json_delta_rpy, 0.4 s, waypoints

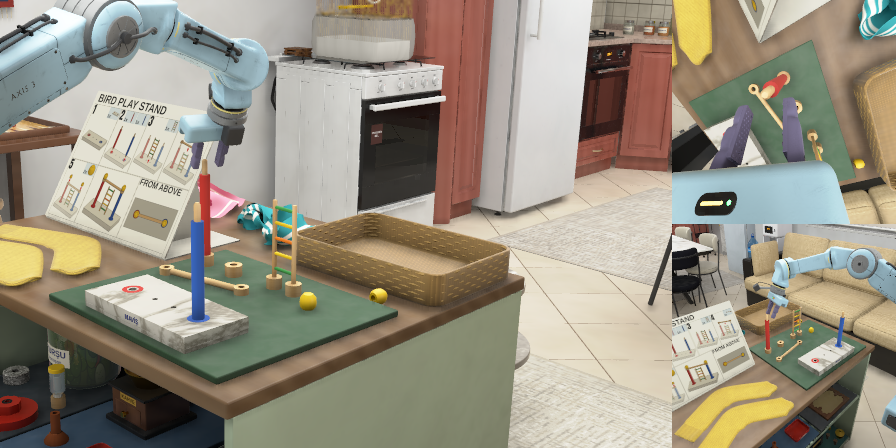R 759 163 972, 11 41 -91, 97 -25 0, 36. Camera -306 -1060 1311, 72 64 -27, 67 -74 3

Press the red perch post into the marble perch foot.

{"arm": {"position": {"x": 0.8, "y": 6.0, "z": -13.9}, "rotation": {"roll": 0.1, "pitch": -0.2, "yaw": 0.0}}}
